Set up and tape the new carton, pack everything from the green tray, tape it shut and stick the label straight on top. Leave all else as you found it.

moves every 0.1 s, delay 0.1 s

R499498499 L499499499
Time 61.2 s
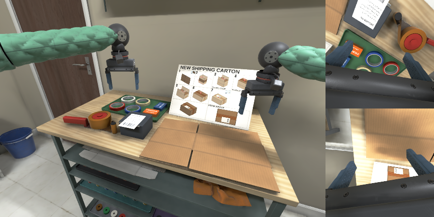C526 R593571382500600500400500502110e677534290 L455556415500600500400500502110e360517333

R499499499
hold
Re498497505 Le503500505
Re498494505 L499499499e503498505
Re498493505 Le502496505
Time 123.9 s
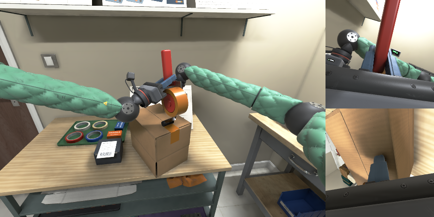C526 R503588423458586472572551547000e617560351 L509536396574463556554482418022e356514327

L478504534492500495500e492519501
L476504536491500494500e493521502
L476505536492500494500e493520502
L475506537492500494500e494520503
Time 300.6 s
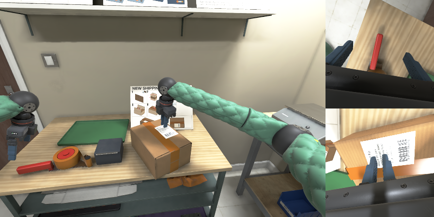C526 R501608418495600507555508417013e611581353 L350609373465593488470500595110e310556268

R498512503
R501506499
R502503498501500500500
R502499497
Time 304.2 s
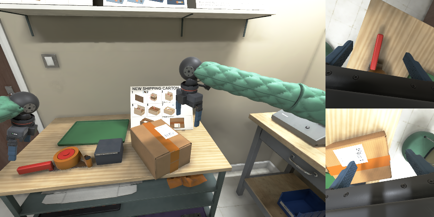C526 R528581391500600501555500416110e640552338 L350609374465593488470500595110e309556268

R507491494
hold
hold
hold
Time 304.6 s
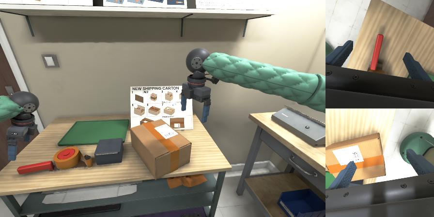C526 R531575388500600500555500416110e644545335 L349609374465593488470500595110e309556268

hold
hold
hold
hold
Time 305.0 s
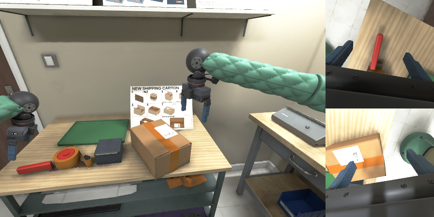C526 R532575387500600500555500416110e644545334 L350609374465593488470500595110e309556268

hold
hold
hold
hold
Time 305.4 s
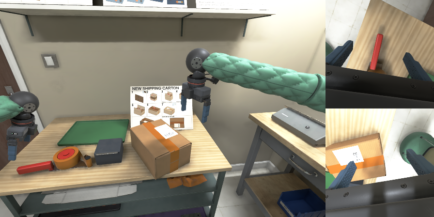C526 R532575388501600500555500416110e644545334 L350609374465593488470500595110e309556268

hold
hold
hold
hold
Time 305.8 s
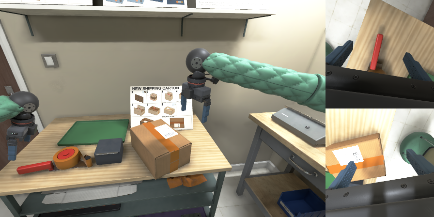C526 R532575388501600500555500416110e644545334 L350609374465593488470500595110e309556268

done
